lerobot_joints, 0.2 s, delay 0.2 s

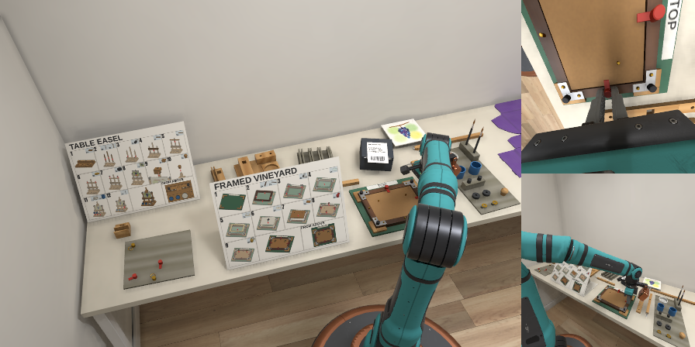R joints 31 -9 124 0 65 52, 462 -246 822, 0 0 -100, 99 11 0, 13. Base. Camera -475 451 2008, 70 -10 -70, -20 -98 -6
{"j1.pos": 31.4, "j2.pos": -9.0, "j3.pos": 123.7, "j4.pos": -0.2, "j5.pos": 65.1, "j6.pos": 52.2, "grip.pos": 12, "forward.pos": 0.0, "left.pos": 0.0, "turn_left.pos": 0.0}

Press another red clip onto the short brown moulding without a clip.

{"j1.pos": 31.4, "j2.pos": -9.0, "j3.pos": 123.5, "j4.pos": -0.2, "j5.pos": 65.4, "j6.pos": 52.2, "grip.pos": 25, "forward.pos": 0.0, "left.pos": 0.0, "turn_left.pos": 0.0}
